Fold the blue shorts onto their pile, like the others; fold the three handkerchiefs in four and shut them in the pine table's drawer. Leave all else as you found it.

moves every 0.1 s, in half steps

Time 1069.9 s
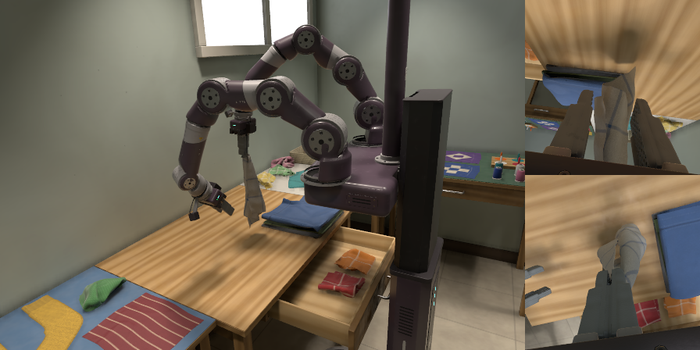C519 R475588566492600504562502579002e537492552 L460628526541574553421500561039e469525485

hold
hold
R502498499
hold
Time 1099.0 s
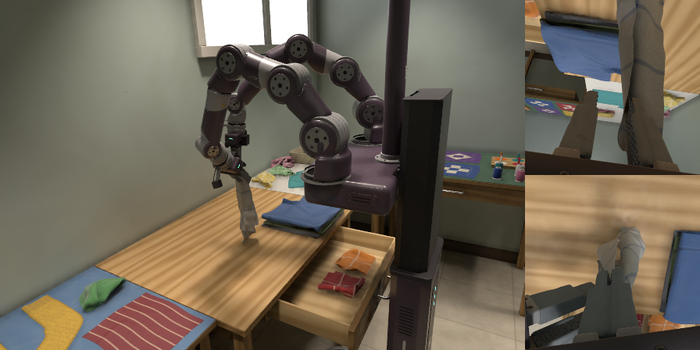C519 R469597555491600501533502595002e530499548 L477606543539571558418499557030e483505493

L509510509
L507506505
hold
hold
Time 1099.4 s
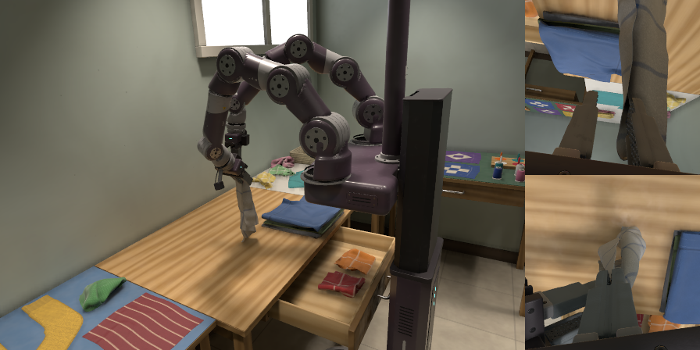C519 R469597555491600501533502595002e530498548 L478608545539571558418499557030e483506495

hold
L501498502500500500497
L498498505500500500496
L498500505
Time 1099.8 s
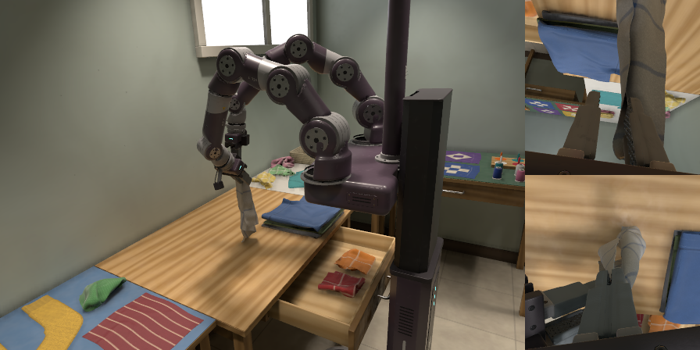C519 R469597555491600501533502595002e530499548 L477608545540571558418499557026e483506495

L498500505501500502497
hold
L502498499500500500497
L502498499
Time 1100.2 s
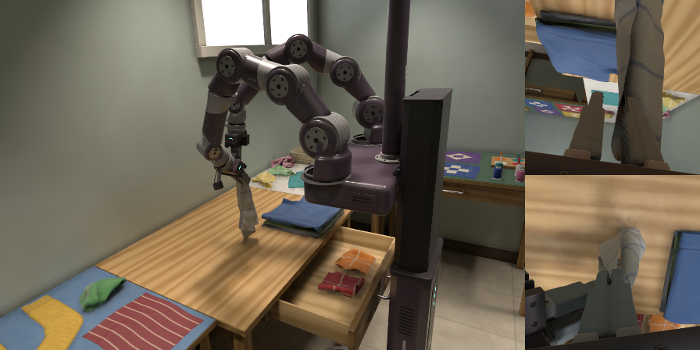C519 R469597555491600501533502595002e530498548 L477608546539571558418499557020e483507495

L500498500500500500497
hold
L503500501500500500497
hold
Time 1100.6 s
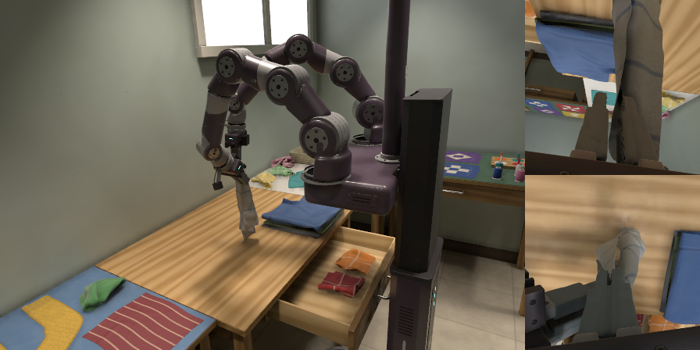C519 R469597555491600501533502595002e530498548 L476609546540571558418499557014e482507495

L503498501500500500497
hold
L502498499498500501497
hold
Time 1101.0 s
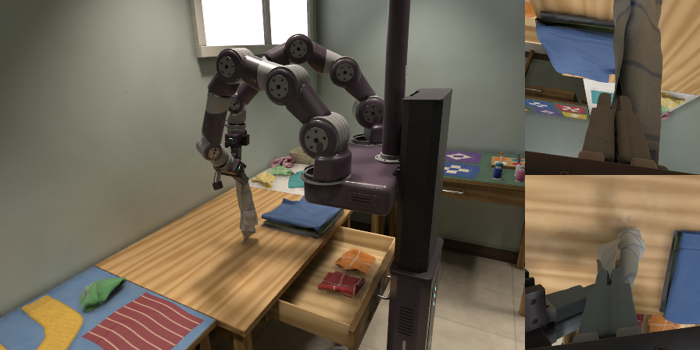C519 R469597555491600501533502595002e530498548 L476609546539571558418499557007e482507495

L503498501500500500497
hold
hold
L504498498
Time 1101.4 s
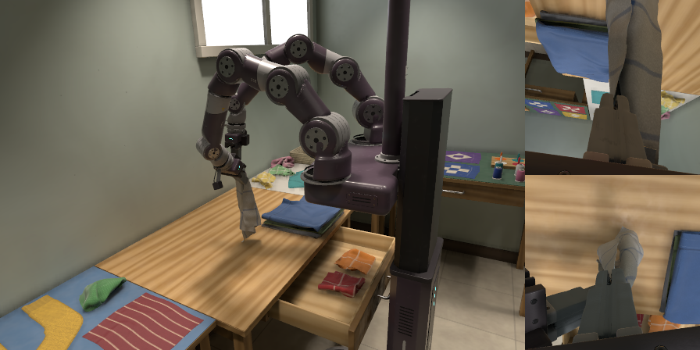C519 R469597555491600501533502595002e530498548 L476608546540571558418499557002e482507495

hold
hold
hold
hold
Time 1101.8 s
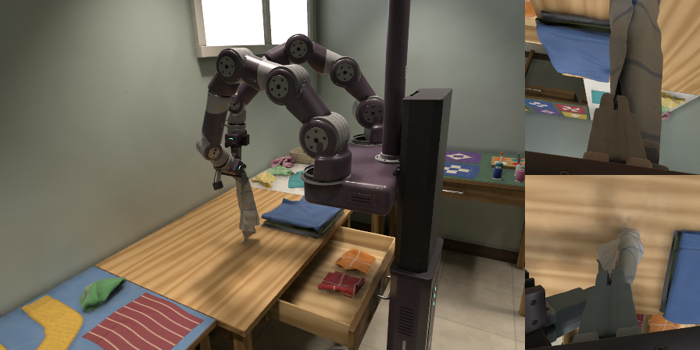C519 R469597555491600501533502595002e530498548 L476608546540571558418499557002e482507495

hold
hold
hold
hold
hold
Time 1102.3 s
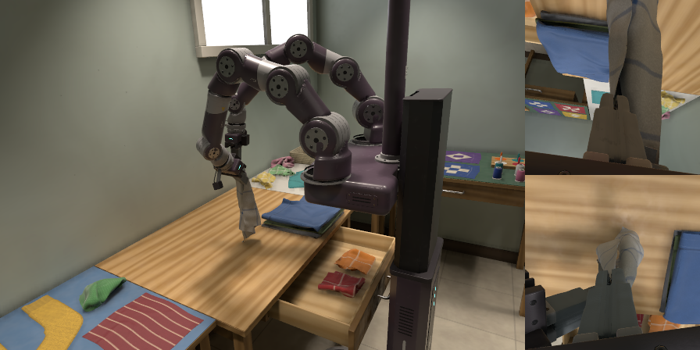C519 R469597555491600501533502595002e530498548 L476608546540571558418499557002e482507495

hold
hold
hold
hold
R504498500500508500500
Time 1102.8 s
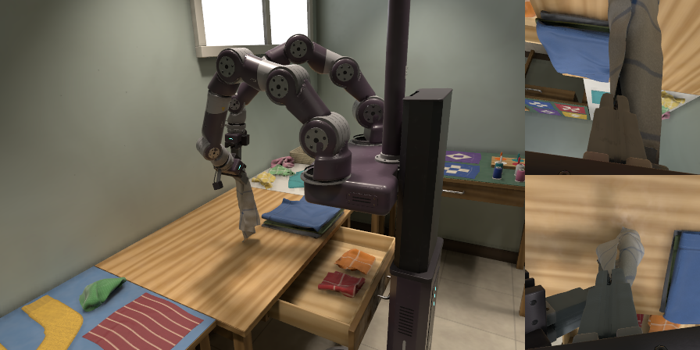C519 R469597555491600501533502595002e530498548 L476608546540571558418499557002e482507495

R506496499497516499500
R510496497497522499500
R510496497497528499500
R512494496497532499500
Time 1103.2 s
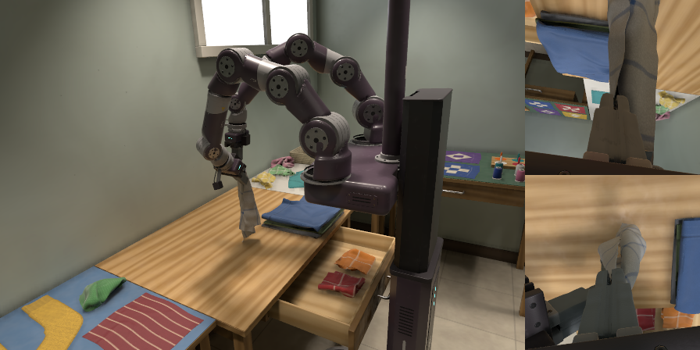C519 R470597555492600501548503588002e531498548 L476608546540571558418499557002e482507495

R510494497497534499500
R510494497499532498500
R510494497499532498500
R511494499497532499500
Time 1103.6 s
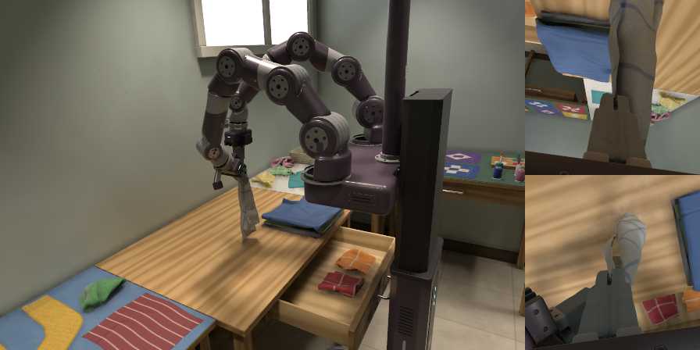C519 R471596554493600502566504575002e532497547 L476608546540571558418499557002e482507495

R511496499497532499500
R511496499497532499500
R510494497497532499500
R510494497497532499500
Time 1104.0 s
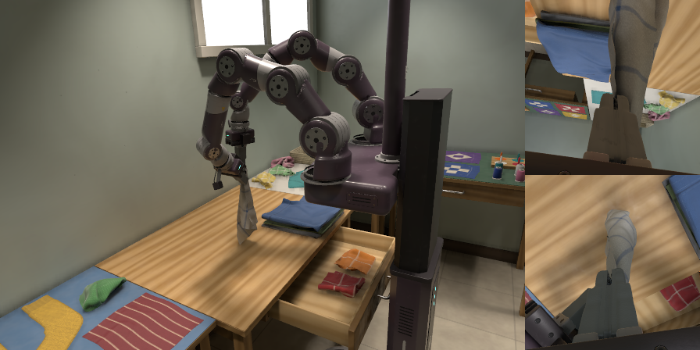C519 R473595554494600501584505554002e533496547 L476608546540571558418499557002e482507495

R511494499499532498500
R511494499498532496500
R513494498498532496500
R511494499499532498500
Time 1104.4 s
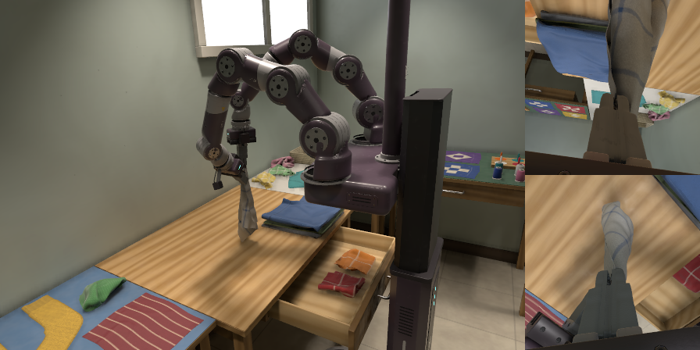C519 R475594554496600501595504532002e533495547 L476608546540571558418499557002e482507495

R511494499499532498500 L503500501
R513496498499532498500
R513496498499532498500 L502500499
R511494499499532498500 L502500499
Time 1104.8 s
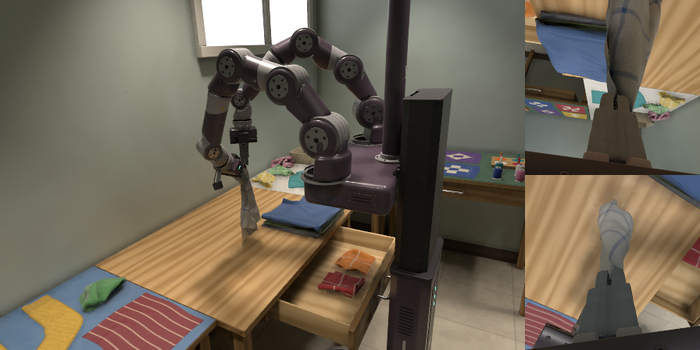C519 R477594553497600501600503507002e534494547 L476609546540571558418499557002e482507495

R509492500499532498500
R509492500499532498500 L501500502
R509494500499532498500 L501502502
R507494501497528499500
